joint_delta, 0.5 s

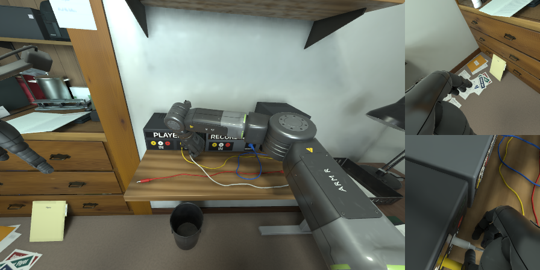R joints 114 22 -102 76 -100 96 -9, 642 -159 32, 49 21 -84, -27 -89 -38, 8, tips 18 31 107, 18 63 108, 6 43 71, -10 41 64, -22 39 59. L joints 153 41 -113 111 -85 102 -59, 469 226 203, 15 -9 -98, -50 -86 0, 96, tips 15 12 123, 21 -106 124, 4 -106 125, -13 -107 122, -28 -104 102. Torso joints 181. Base. Head -20 22. Camera 168 -31 406, 80 -31 -51, -33 -94 6

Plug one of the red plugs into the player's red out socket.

R538539515607511525502498t500501499i500499500m500500503r500500502l500500500 L501501500501500500501500m500500500 B499500500
